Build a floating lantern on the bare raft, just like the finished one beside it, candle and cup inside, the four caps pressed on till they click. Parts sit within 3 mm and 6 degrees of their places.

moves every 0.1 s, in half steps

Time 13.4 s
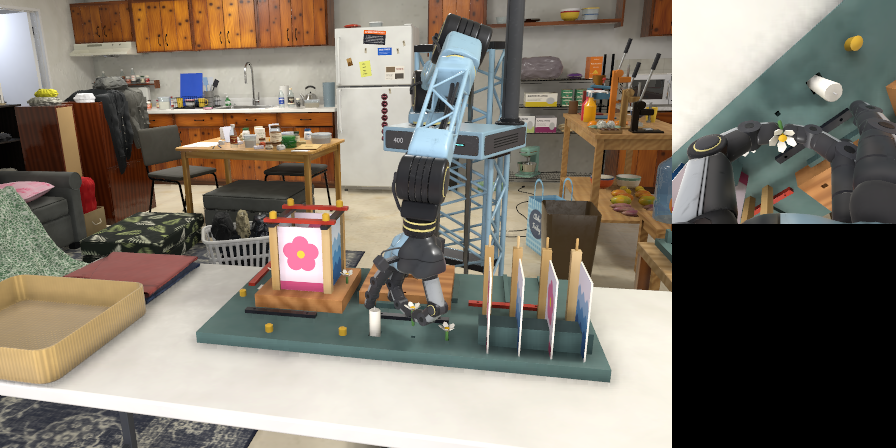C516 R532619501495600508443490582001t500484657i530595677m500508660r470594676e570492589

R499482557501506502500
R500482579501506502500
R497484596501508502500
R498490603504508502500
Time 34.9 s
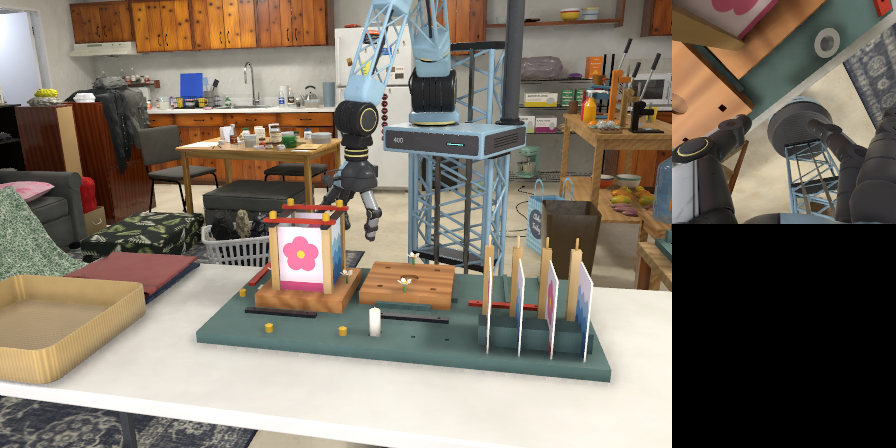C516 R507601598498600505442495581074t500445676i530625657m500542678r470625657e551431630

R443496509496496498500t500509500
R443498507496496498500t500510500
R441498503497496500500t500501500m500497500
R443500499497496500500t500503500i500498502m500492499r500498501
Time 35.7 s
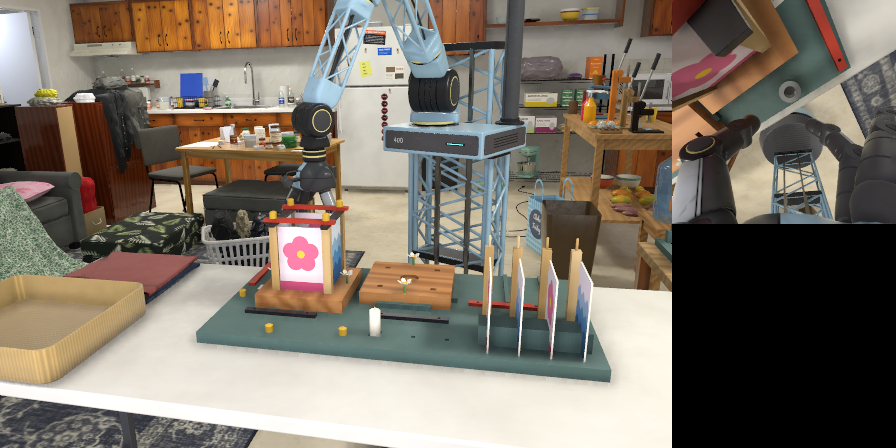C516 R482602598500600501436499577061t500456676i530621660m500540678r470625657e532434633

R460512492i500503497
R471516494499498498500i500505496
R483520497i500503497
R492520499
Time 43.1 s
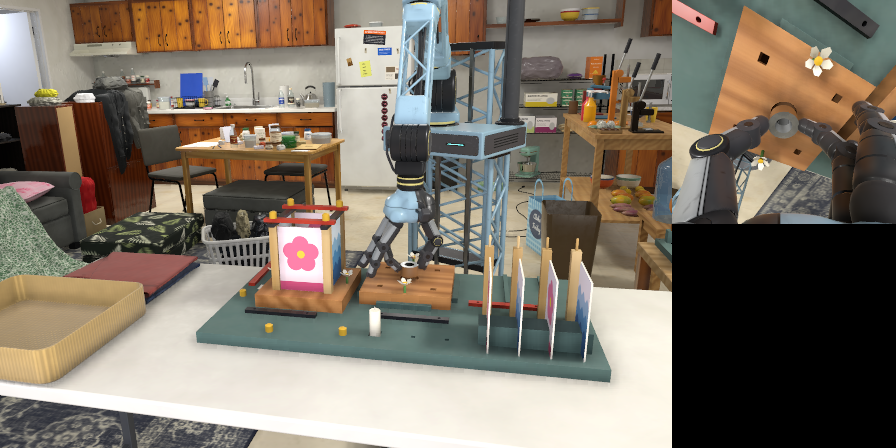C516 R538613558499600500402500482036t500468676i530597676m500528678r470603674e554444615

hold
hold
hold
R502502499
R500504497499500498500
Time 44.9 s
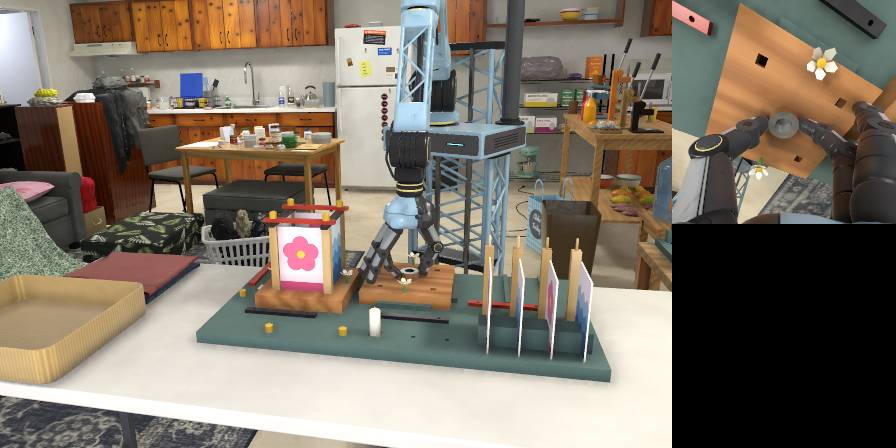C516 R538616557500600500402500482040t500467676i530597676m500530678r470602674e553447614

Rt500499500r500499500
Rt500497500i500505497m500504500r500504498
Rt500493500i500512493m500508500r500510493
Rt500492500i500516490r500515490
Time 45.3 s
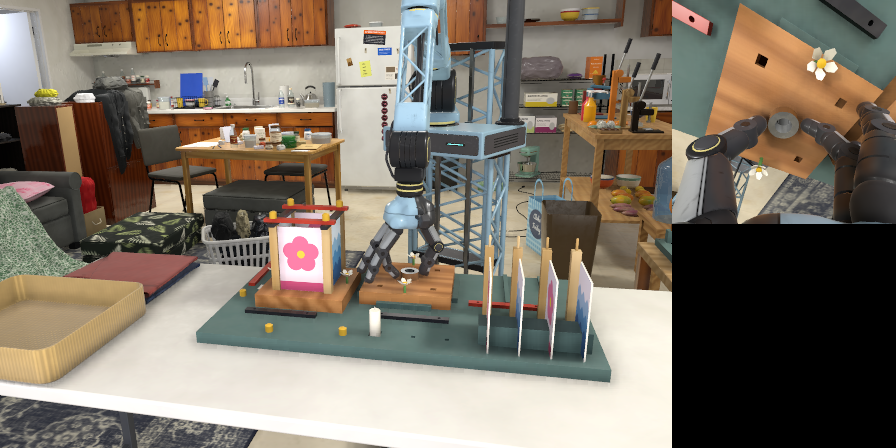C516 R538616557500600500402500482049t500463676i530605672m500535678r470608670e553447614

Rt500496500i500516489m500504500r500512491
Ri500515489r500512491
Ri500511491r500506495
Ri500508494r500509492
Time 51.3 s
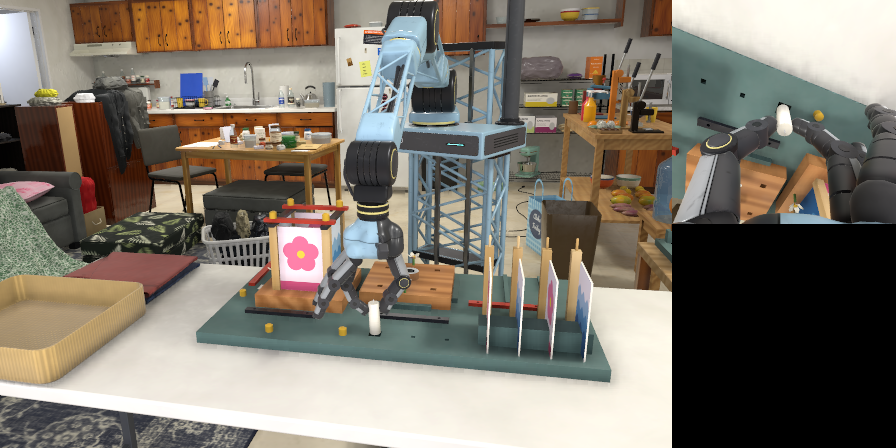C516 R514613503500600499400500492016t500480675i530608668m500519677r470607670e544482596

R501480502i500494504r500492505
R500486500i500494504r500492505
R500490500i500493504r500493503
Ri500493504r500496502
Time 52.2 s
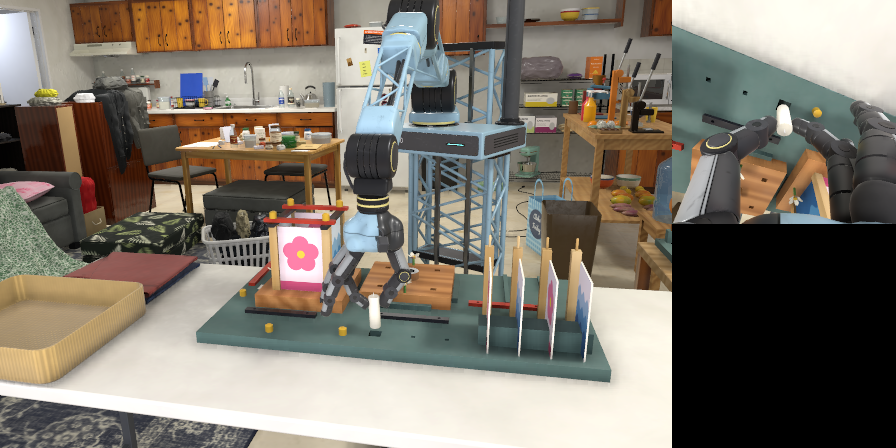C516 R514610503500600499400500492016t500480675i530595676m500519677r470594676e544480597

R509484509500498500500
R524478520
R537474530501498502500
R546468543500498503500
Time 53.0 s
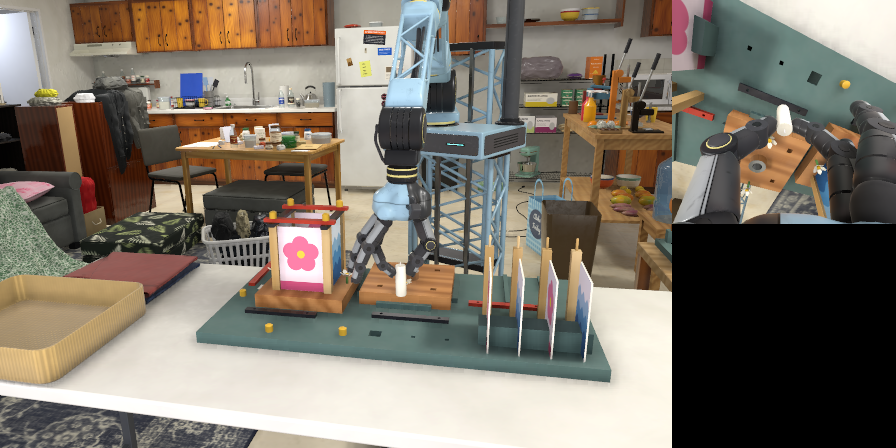C516 R530599519499600499401498488016t500480675i530595676m500519677r470594676e554456606

R536478570501496502500
R530484572
R524492574503496500500
R516500577501496502500
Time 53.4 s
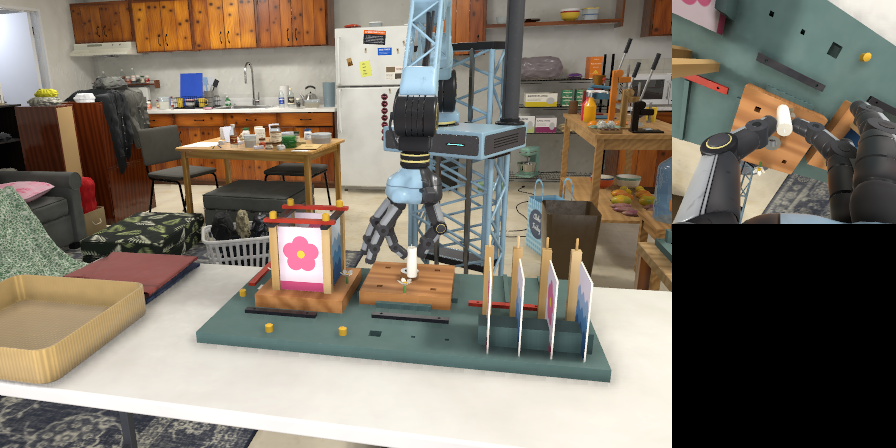C516 R536596533497600498401497486016t500480675i530595676m500519677r470594676e559444615

R512506578501496502500
R505510575
R500514569500496500500
R497514557
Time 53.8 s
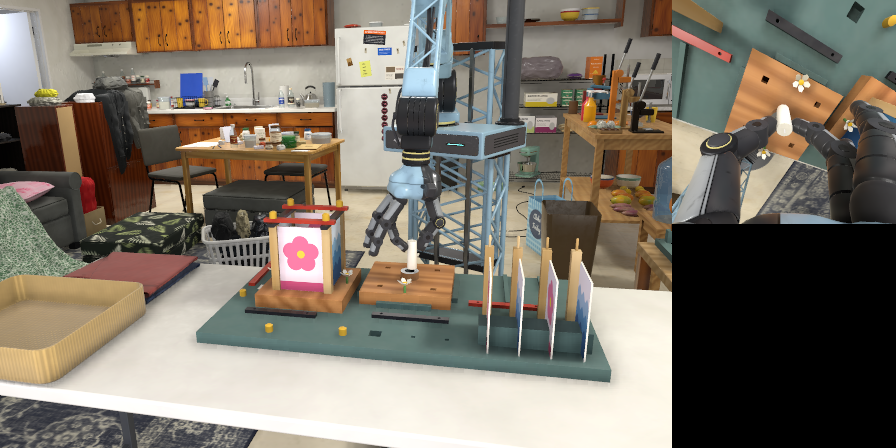C516 R539598551496600498402496482016t500480675i530595676m500519677r470594676e559437621

R496512542
R499510526503500500500
R498506511
R500502503
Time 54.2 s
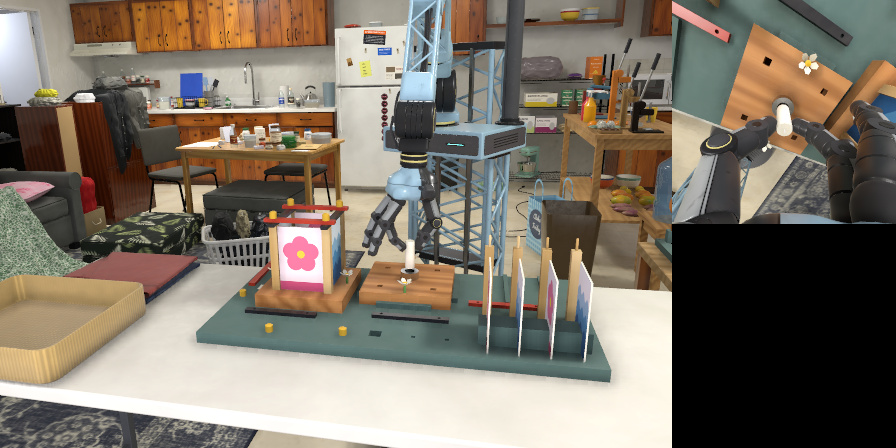C516 R538600557496600499402496482016t500480675i530595676m500519677r470594676e559436622

hold
hold
R500504500
R500510503
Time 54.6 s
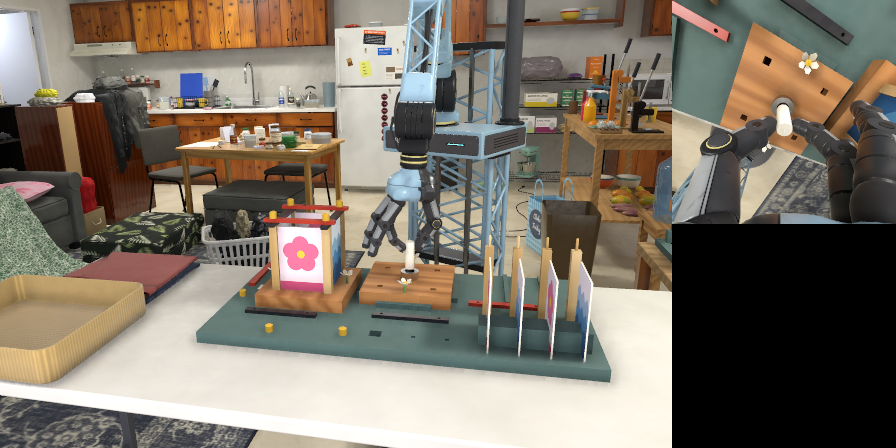C516 R538601557496600499402496482016t500480675i530595676m500519677r470594676e559436622

R500512503
R500512500
R499508498
R500508500
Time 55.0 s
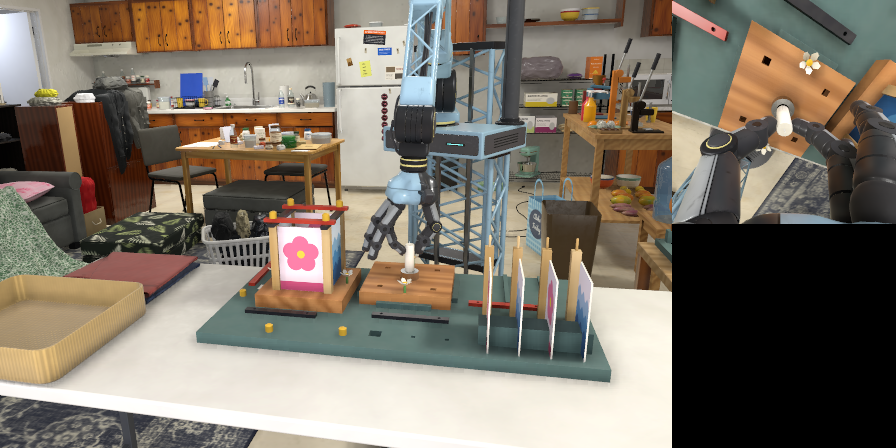C516 R538602557496600499402496482016t500480675i530595676m500519677r470594676e559438620

hold
hold
hold
R500498503
R500492503
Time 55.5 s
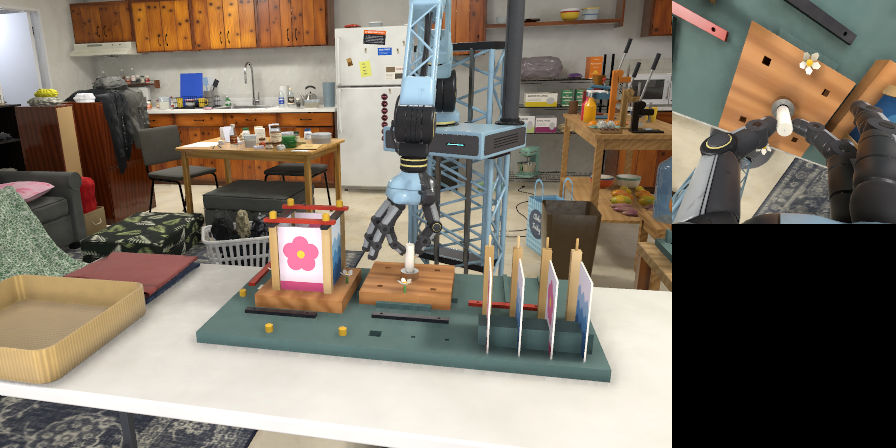C516 R538602557496600499402496482016t500480675i530595676m500519677r470594676e559437621

R498492501
R500494500
R500498500
hold
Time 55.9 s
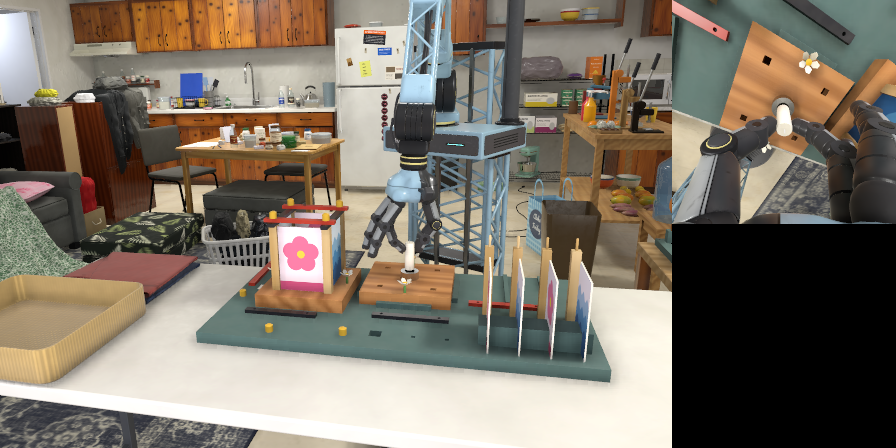C516 R538601558496600499402496482016t500480675i530595676m500519677r470594676e559437621

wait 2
R498502501
R498508501
R500510500
R500508500
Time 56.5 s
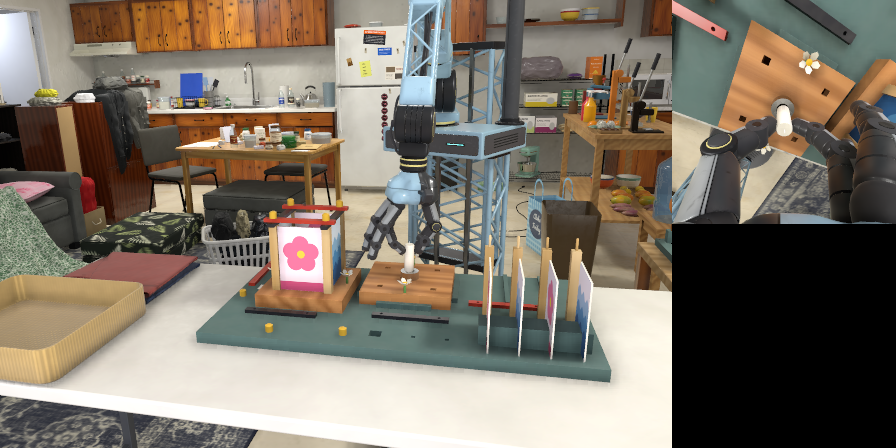C516 R538602557496600499402496482016t500480675i530595676m500518677r470594676e559437621

R501508502
hold
hold
hold
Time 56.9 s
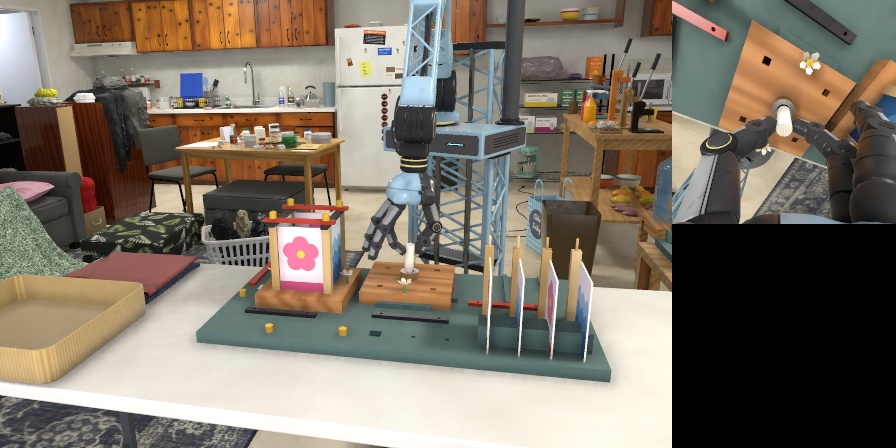C516 R538602557496600499402496482016t500480675i530595676m500518677r470594676e559438620

R498498501
R498492501
R498492501
hold
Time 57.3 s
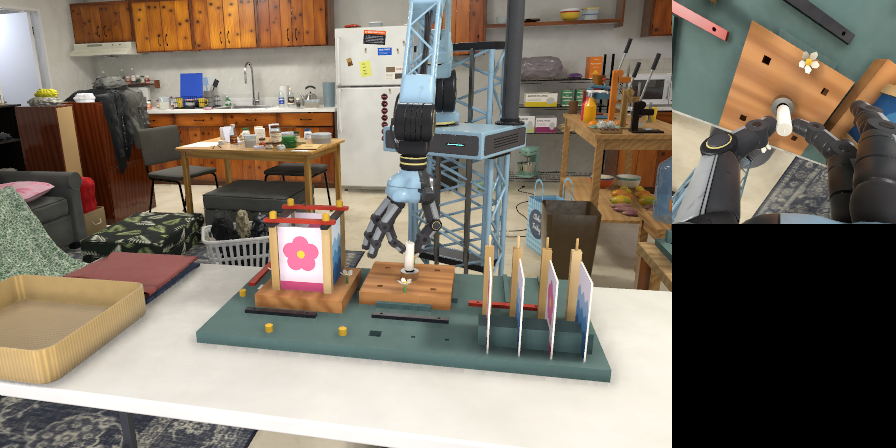C516 R538601558496600499402496482016t500479675i530595676m500518677r470594676e559437621

hold
hold
R500500500499500498500
R502498499
R502498499499500498500
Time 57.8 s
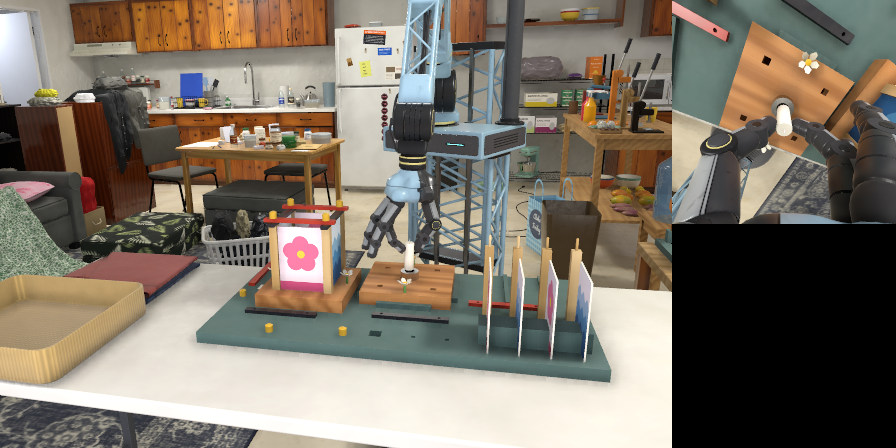C516 R538601558497600498402497482016t500479675i530595676m500518677r470594676e558437621

hold
hold
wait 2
R501502502
R500508503
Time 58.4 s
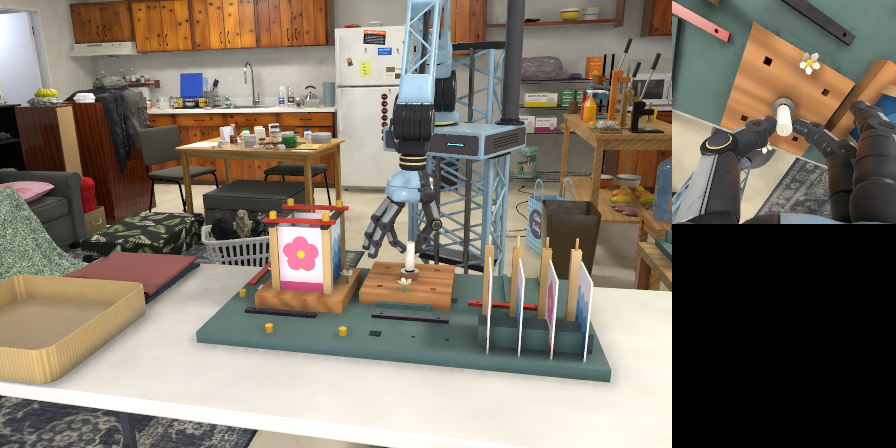C516 R538602558497600498402497482016t500479675i530595676m500518677r470594676e558437622

R498512501
R500510500
hold
R500500500
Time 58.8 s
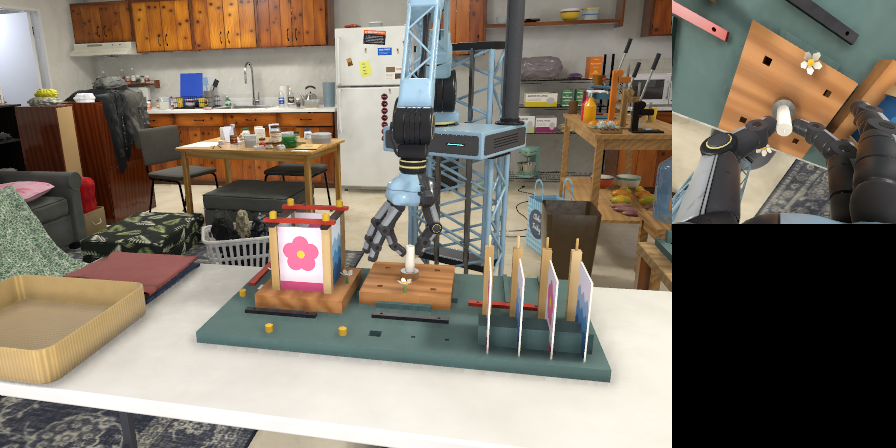C516 R538603558497600498402497482016t500479675i530595676m500518677r470594676e558438620

R500500500
hold
hold
R500504500
R498510501
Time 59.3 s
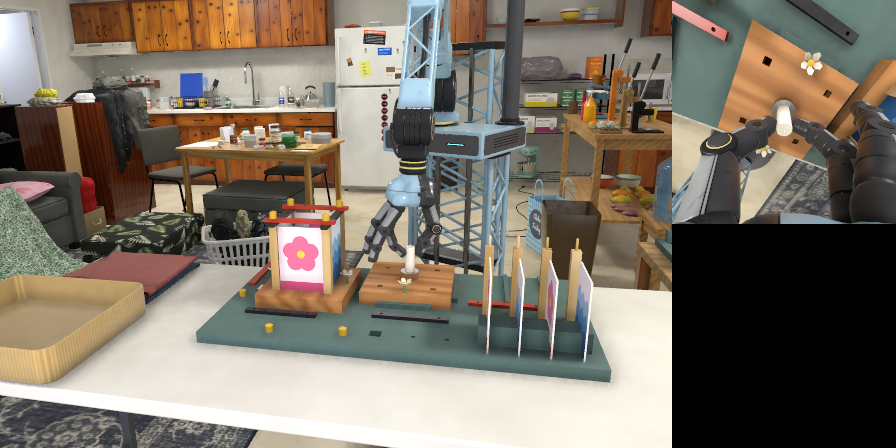C516 R538604557497600498402497482016t500479675i530595676m500518677r470594676e558438620

R498514501
R500514500
R500512500
Rt500508497m500487496
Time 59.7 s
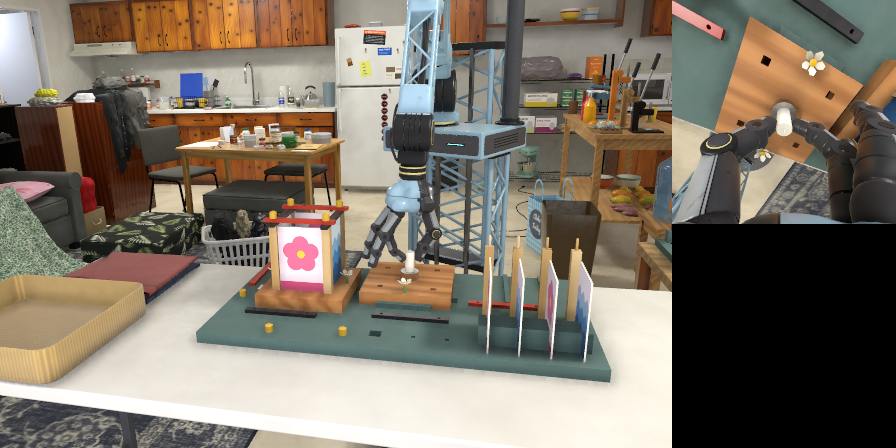C516 R538607557497600498402497482016t500479675i530595676m500518677r470594676e557440618

R500502500t500503499m500496499
Rt500499500m500500499
Rm500500499
Rt500499500m500500499
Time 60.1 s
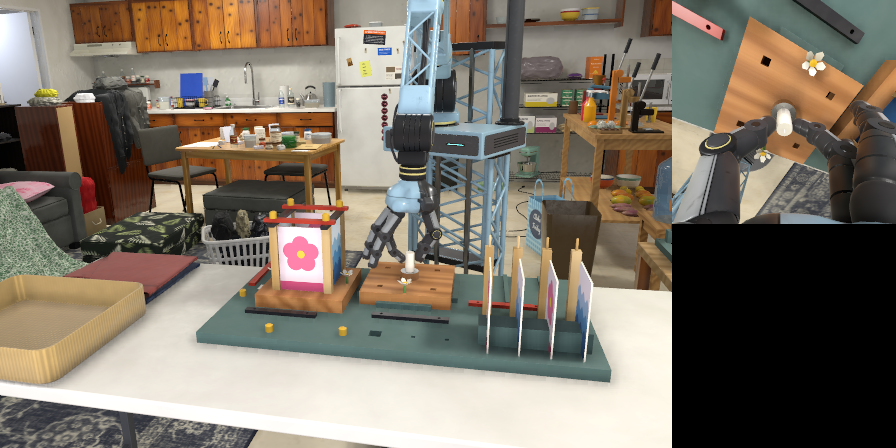C516 R538607557497600498402497482019t500478676i530595676m500520677r470594676e557440618

Rt500499500m500501500
Rt500497500m500502500
Rt500492500i500510495m500507500r500510495
Rt500493500i500517491m500506501r500517491
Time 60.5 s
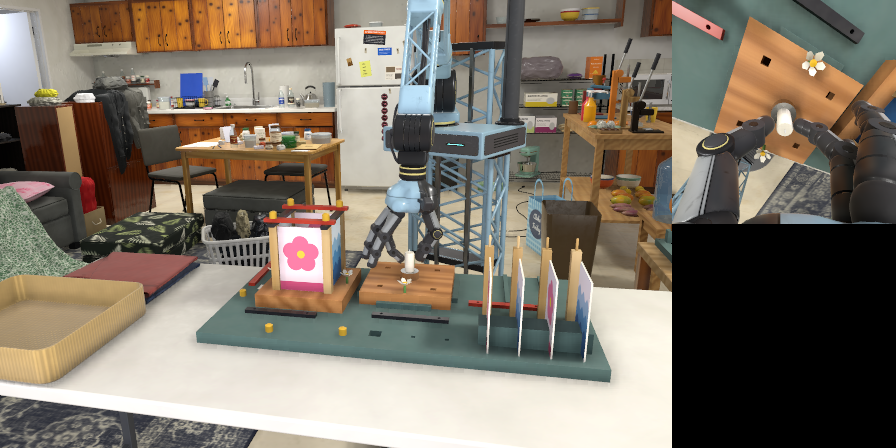C516 R538607557497600498402497482028t500474676i530600674m500524677r470599674e557440618

Rt500495500i500517490r500517491
Ri500515490r500516489
Ri500512491r500514489
Ri500511491r500511491
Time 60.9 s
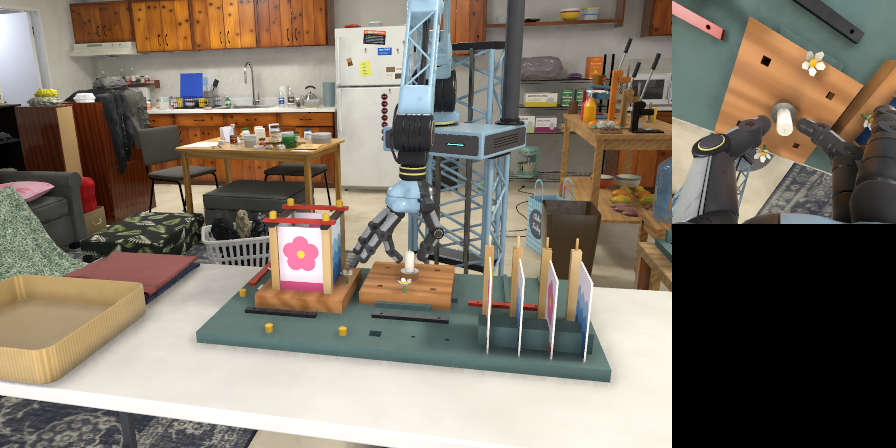C516 R538607557497600498402497482033t500470676i530619662m500527678r470619661e557440618

hold
Ri500504496r500504497
R501498502i500502498m500499500
R501488502t500501500
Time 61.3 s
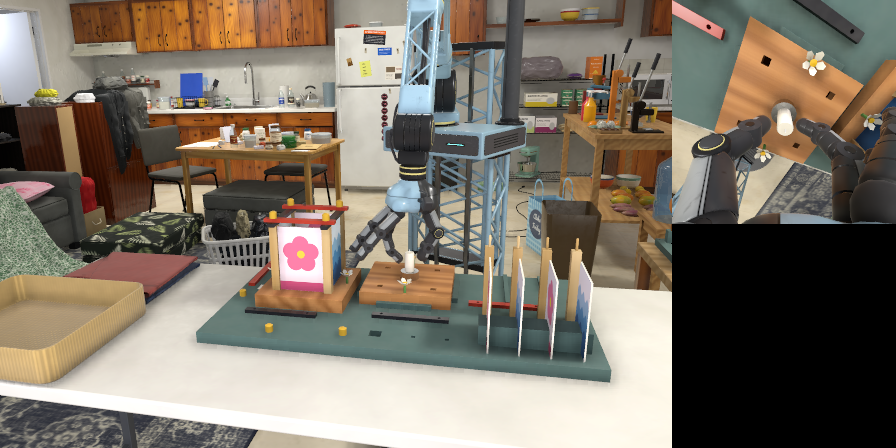C516 R538607558497600498402497482033t500470676i530624657m500527678r470625657e557440618

R500478500502498499500e492486513
R502470496502496499500e493484517
R507464493500492500500e503482518
R522460479500480500500
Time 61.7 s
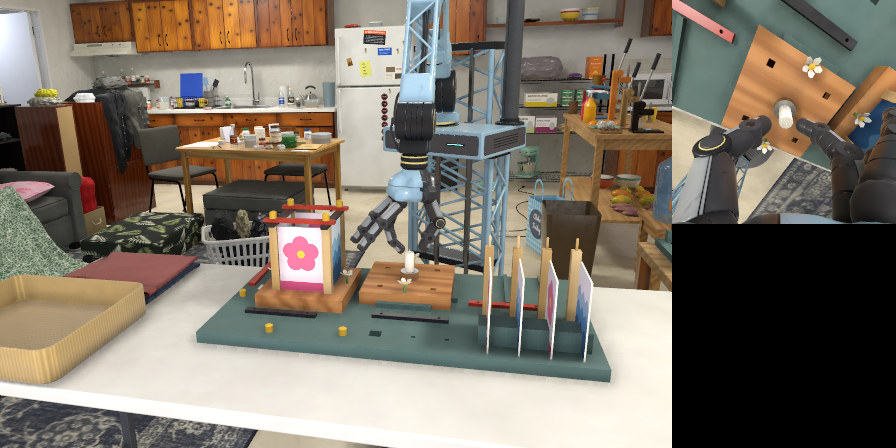C516 R540599556498600498403497476032t500471676i530624657m500526678r470625657e557437622

R537458466500468500500
R549460452501456502500
R560458442500446503500
R566458438498442501500
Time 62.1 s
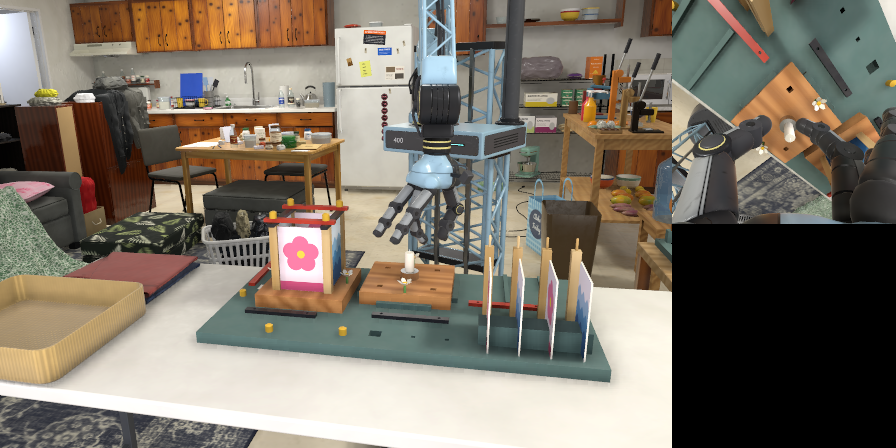C516 R550592547497600497414496448032t500471676i530624657m500526678r470625657e560435623

R565460436500442500500
R564464434500442500500
R566466435498442501500
R563470440498444501500
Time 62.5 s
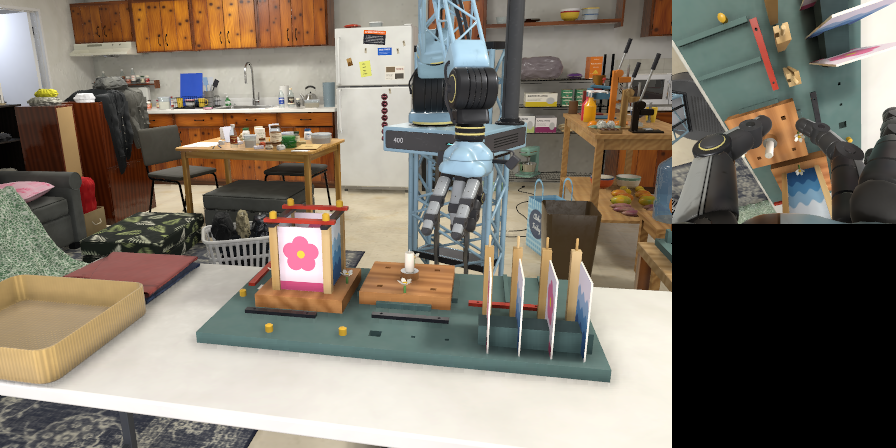C516 R566582531498600496450495413032t500471676i530624657m500526678r470625657e561437621

R555476446498450501500
R543482457500462500500
R532488469500472500500
R518498484499484498500
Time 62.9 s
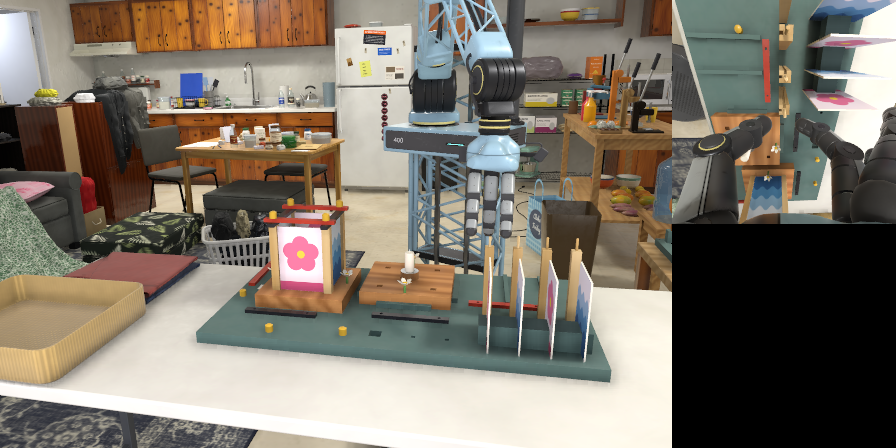C516 R574579522498600495475495403032t500471676i530624657m500526678r470625657e562440617

R507504493497492500500
R500510497
R500514500
R501514502
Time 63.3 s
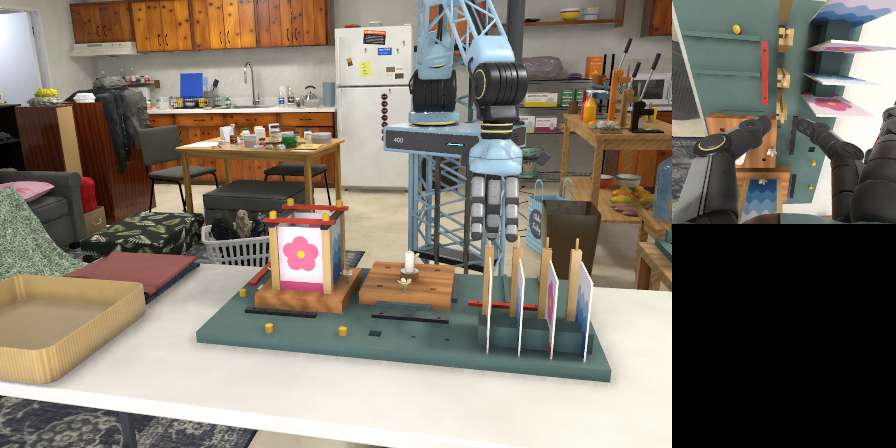C516 R575581521498600494478494403032t500471676i530624657m500526678r470625657e562442616

R500510503
R500504500
hold
hold
hold
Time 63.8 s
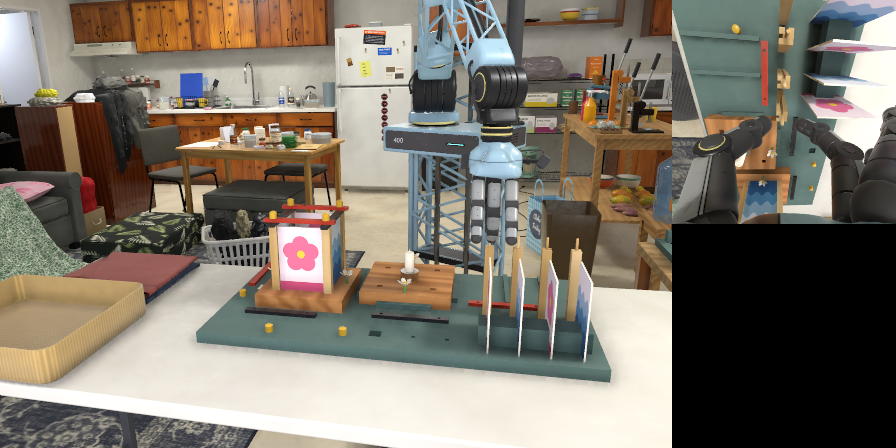C516 R575582521498600494477494403032t500471676i530624657m500526678r470625657e562442615

R498508501
R497518502
R497532502
R498540501499502498500t500501500m500498500
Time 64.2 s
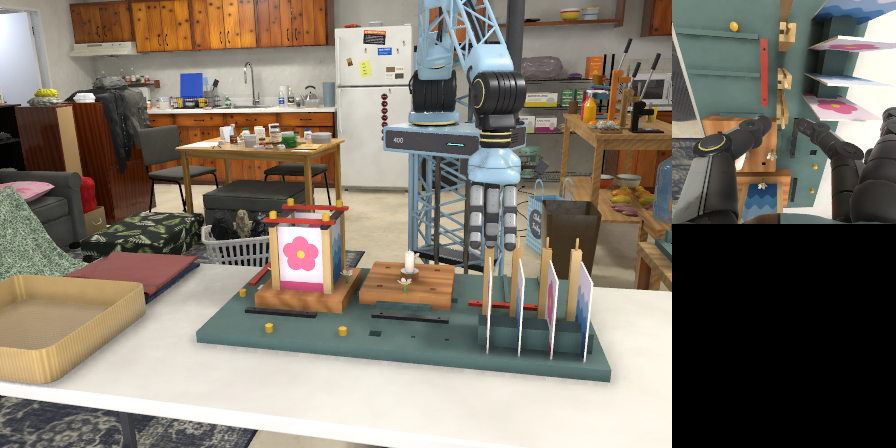C516 R574585521498600494477494403032t500471676i530624657m500526678r470625657e562444614

R498538501t500502499m500497499
R498530501500500500500t500505499i500496503m500492498r500496504
R501516502t500501500i500501500m500499500r500500501
R501508502t500503500i500499501m500495499r500498502
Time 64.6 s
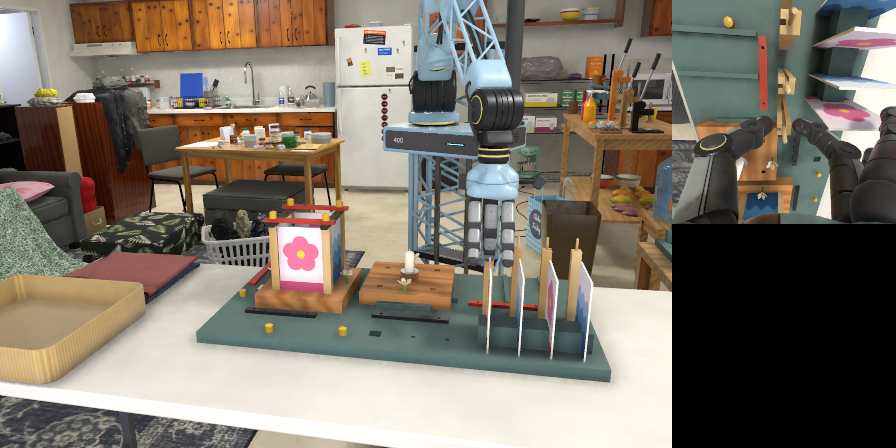C516 R574593522499600495477494403024t500474675i530622659m500521677r470623658e562447611

R500502500t500499501i500502498m500503501r500501499
Ri500501499m500503501
Rt500500501m500501501r500502498
Rt500504500m500496500
